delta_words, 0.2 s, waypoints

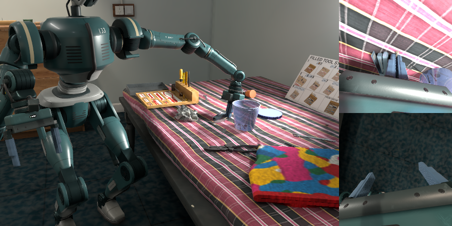R -359 397 750, 21 94 -27, -64 -8 -77, 110. L 309 561 1503, -21 96 -18, 65 0 -76, 3. Base. Camera 575, 0 34 94, 100 0 0

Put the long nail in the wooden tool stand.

R right 1 near 1 tipaway 0 L up 40 tipaway 0 close 3 B500500500
